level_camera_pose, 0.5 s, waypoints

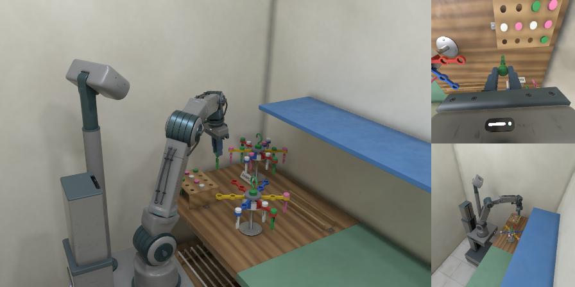R 29 704 1523, 9 99 7, -54 -1 84, 21. Base. Camera 934, 1 40 92, 100 -3 0
R507676631509599507446499584021 B500500500

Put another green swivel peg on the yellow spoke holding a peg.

R542670596509599506446500584000
